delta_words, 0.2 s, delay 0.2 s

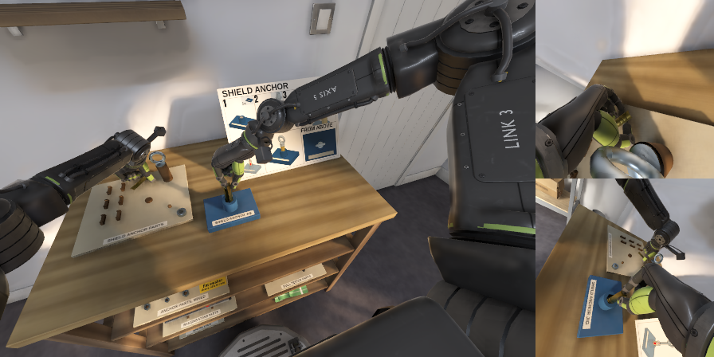R -100 382 354, -7 100 -4, -100 -7 5, 0, tips 15 40 125, 17 54 126, 7 44 67, -10 41 60, -21 40 54. L -432 493 484, 3 100 6, 91 0 -41, 15, tips 17 -26 107, 17 -68 108, 7 -43 74, -10 -40 66, -22 -39 60. Base. Camera 498, 0 71 70, 100 0 0

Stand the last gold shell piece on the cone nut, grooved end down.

R down 11 tipaway 0t500506498i501494498m500500500r500500500l500500500 L right 0 close 1t500500500i500500501m500500500r500500499l500500500 B500500500
